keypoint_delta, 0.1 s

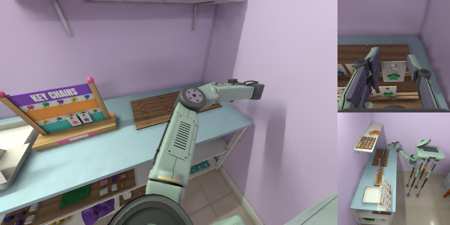R 325 361 683, -31 34 89, 94 0 33, 45. Base. Head -21 42. Camera 550, 0 66 75, 100 0 0

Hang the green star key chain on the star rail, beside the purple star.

R443495479501502499491502497 B500500500 E501500
